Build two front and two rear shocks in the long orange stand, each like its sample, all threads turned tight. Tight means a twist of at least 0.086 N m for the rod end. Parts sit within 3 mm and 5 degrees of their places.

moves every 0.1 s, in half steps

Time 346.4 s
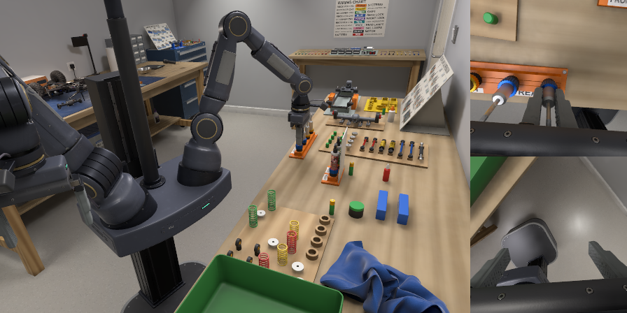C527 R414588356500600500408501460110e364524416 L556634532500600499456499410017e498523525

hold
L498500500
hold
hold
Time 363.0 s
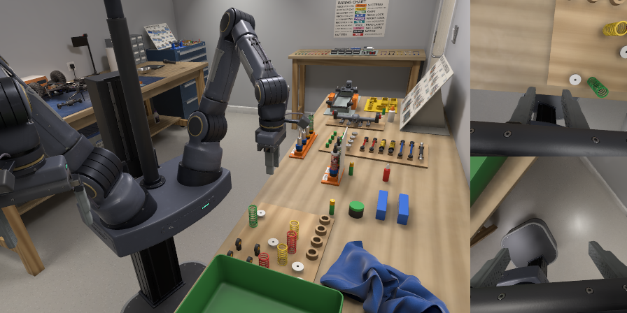C527 R414588356500600500408500460110e364524416 L518615445500600501456501410036e501522515

L436506413e543514437
L440512417
L447526429
L457540443
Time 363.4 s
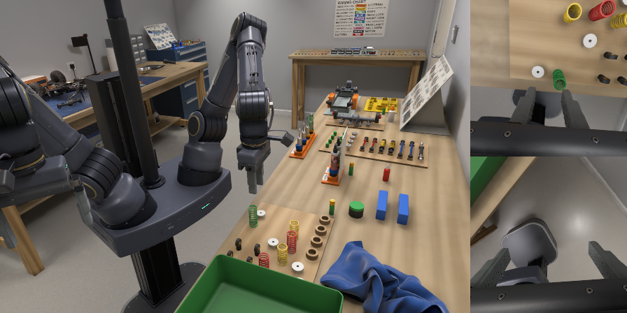C527 R414588356500600500408500460110e364524416 L506620427500600501456501410036e509525499

L475540468
L490532490
L498516500
L500504502
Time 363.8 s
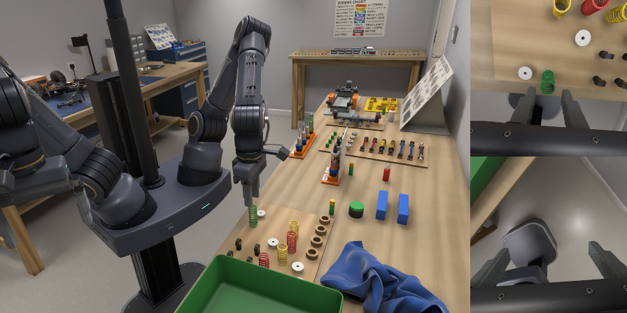C527 R414588356500600500408501460110e364524416 L504625424500600500456500410036e511527492

hold
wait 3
L500498506
hold
hold
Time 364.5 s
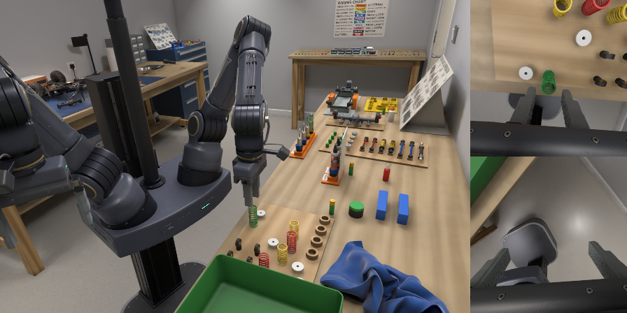C527 R414588356500600500408501460110e364524416 L504625425500600500456500410036e511527492

hold
L500512502
L500526502
L500540502
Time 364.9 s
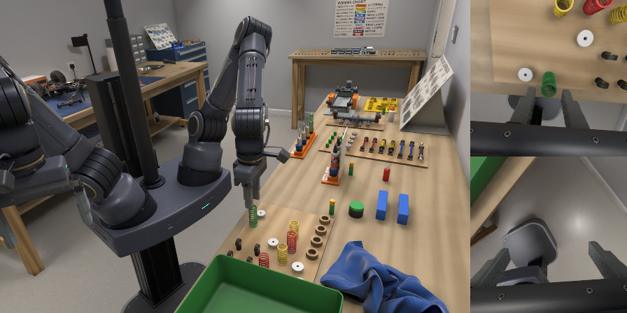C527 R414588356500600500408501460110e364524416 L504628425500600500456500410036e512528491

L500548502
L500546504
L498534502
L498520502
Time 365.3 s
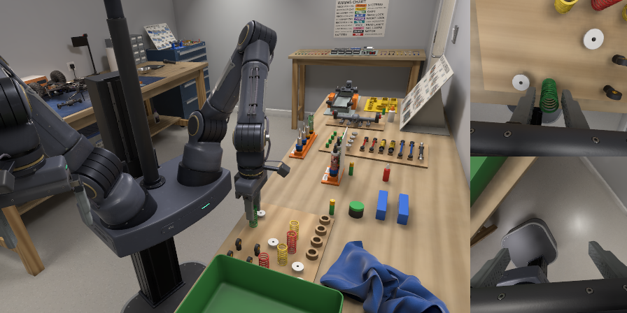C527 R414588356500600500408501460110e364524416 L504638425500600500456500410036e514530485

L500508502
L500502502
hold
hold
L500498502500500500494
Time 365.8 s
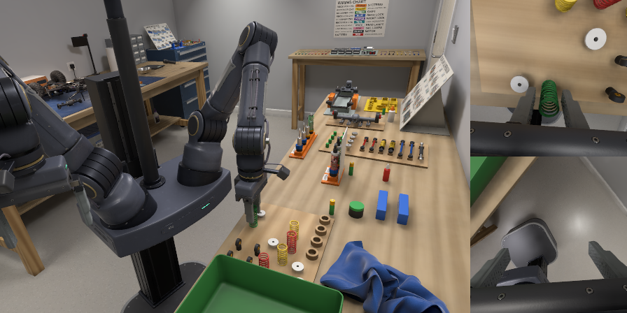C527 R414588356500600500408501460110e364524416 L504639425500600500456500410036e515531485

hold
hold
L498500502500500500494
L498500502500500500494
